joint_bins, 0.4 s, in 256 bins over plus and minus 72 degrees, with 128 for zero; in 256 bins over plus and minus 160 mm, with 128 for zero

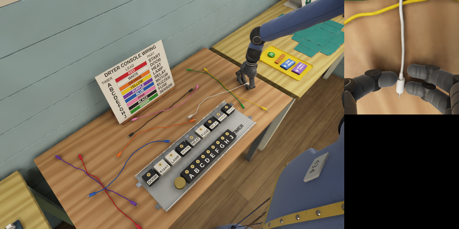R joints 100 88 -143 91 -48 -4 130, 422 -840 4, -2 -6 -100, 79 -61 2, 13, tips 0 -18 159, 15 18 161, -15 17 160. Torso joints 894. Base. Camera 307 243 1031, 31 -52 -80, -87 -49 -2

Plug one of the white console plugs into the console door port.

128 128 128 128 128 128 128 4 128 129 128 128 123 128 128 126 128 128 128 128 128
